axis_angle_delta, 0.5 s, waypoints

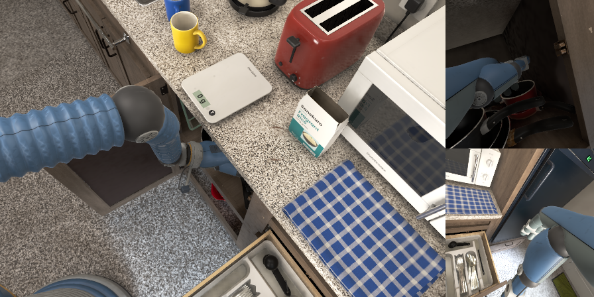R 590 111 700, 0 0 -100, 100 0 0, 154, tips 26 -17 196, 37 167 199, 7 168 200, -22 168 194. L 623 709 125, 53 0 -85, -76 -44 -47, 0, tips 107 -152 127, 41 -130 168, 8 -135 178, -24 -126 169. Camera 571 256 1237, -4 43 -90, 99 15 3

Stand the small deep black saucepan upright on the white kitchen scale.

right position: 0.0 0.0 0.0; rotation: 0.70 -0.71 -0.09 0.1
left position: 0.4 0.1 -3.0; rotation: -0.72 0.44 -0.54 0.1; gripper: 0.0; index: 0.0 0.0 0.0; middle: 0.0 0.0 0.0; ring: 0.0 0.0 0.0
